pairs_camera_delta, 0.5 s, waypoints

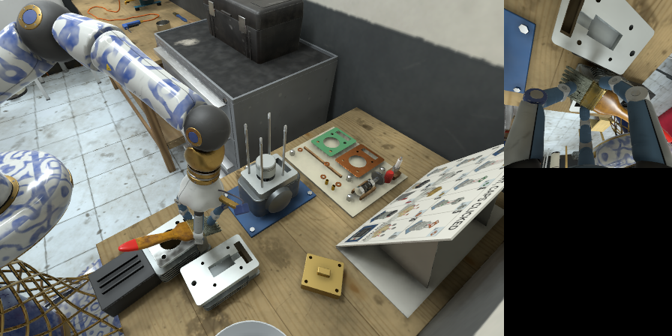R -117 124 600, -18 75 64, -84 23 -50, 45, tips 0 -28 147, 30 10 149, -30 10 148. Base. Camera 622, -4 -68 -73

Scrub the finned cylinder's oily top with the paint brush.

position x=-23 y=+10 z=-10 rotation rx=+0.0 ry=+0.1 rz=-0.1 grip=-15 thumb thumb_x=+0 thumb_y=+3 thumb_z=-1 index index_x=-27 index_y=-4 index_z=-10 middle middle_x=+26 middle_y=-4 middle_z=-9 | base forward=+0 left=+0 turn_left=+0.0
